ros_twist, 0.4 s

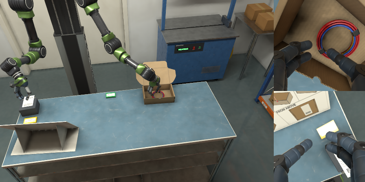R 534 -270 1029, 36 -10 -93, -35 -94 -4, 23, tips 0 -21 146, 12 19 146, -12 19 147. L 465 646 871, 0 0 -100, -44 90 0, 25, tips 0 21 145, 12 -21 146, -12 -21 146. Base. Camera 1657 380 2055, -72 8 -69, 13 99 -3

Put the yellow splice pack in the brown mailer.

right_twist: {linear: {x: 0.012, y: -0.023, z: -0.076}, angular: {x: 0.00, y: 0.10, z: 0.24}}
right_gripper: {position: 0.028}
right_thumb: {thumb_x: 0.000, thumb_y: -0.013, thumb_z: 0.000}
right_index: {index_x: 0.000, index_y: 0.015, index_z: 0.001}
right_middle: {middle_x: 0.000, middle_y: 0.015, middle_z: 0.000}
left_twist: {linear: {x: -0.001, y: 0.000, z: 0.021}, angular: {x: 0.00, y: 0.00, z: 0.00}}
left_gripper: {position: 0.025}
left_thumb: {thumb_x: 0.000, thumb_y: 0.000, thumb_z: 0.000}
left_index: {index_x: 0.000, index_y: 0.000, index_z: 0.000}
left_middle: {middle_x: 0.000, middle_y: 0.000, middle_z: 0.000}
cmd_vel: {linear: {x: 0.000, y: 0.000}, angular: {z: 0.000}}
